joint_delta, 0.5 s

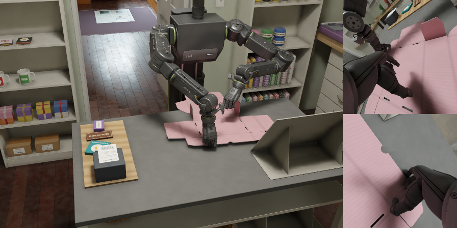R joints 91 17 -119 62 99 -57 37, 593 -105 18, -47 -7 -88, 87 12 -47, 32, tips 13 9 91, 13 70 91, 5 37 62, -8 34 55, -18 33 50. L joints 59 46 -74 122 56 -58 20, 436 50 75, 0 -3 -100, -57 82 -3, 48, tips 13 2 104, 12 -80 106, 5 -37 62, -8 -34 55, -18 -33 50. Torso joints 751. Base. Camera 1840 -616 975, -82 22 -52, 25 97 1

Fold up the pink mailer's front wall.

R501501500504499500504499t500500501i500498499m500500500l500500500 L414434479449289460688499t499500500i500500500m500500500r500500500l500500500 B500500500
